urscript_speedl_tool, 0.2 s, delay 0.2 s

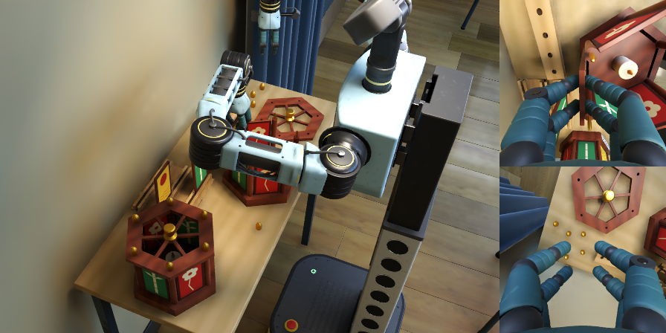R 79 1040 1494, 0 100 0, 5 0 -100, 28, tips 19 -22 131, 19 22 131, -19 21 131, -19 -22 131. L -21 1108 1191, -2 100 1, 93 2 -38, 0, tips 18 7 130, 19 -8 131, -19 -7 131, -19 7 130. Base. Camera 1285, 2 73 68, 100 -2 0

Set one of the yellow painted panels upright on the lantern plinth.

speedl(in_tool([0.000, 0.000, 0.000, 0.00, 0.00, 0.00]), a=5) # right
rq_move(191) # right
set_thumb([0.000, 0.000, 0.000]) # right
set_index([0.000, 0.000, 0.000]) # right
set_middle([0.000, 0.000, 0.000]) # right
set_ring([0.000, 0.000, 0.000]) # right
speedl(in_tool([-0.001, 0.016, 0.004, 0.00, 0.00, 0.00]), a=5) # left
rq_move(254) # left
set_thumb([0.000, 0.000, 0.000]) # left
set_index([0.000, 0.000, 0.000]) # left
set_middle([0.000, 0.000, 0.000]) # left
set_ring([0.000, 0.000, 0.000]) # left
set_base([0.000, 0.000, 0.00])
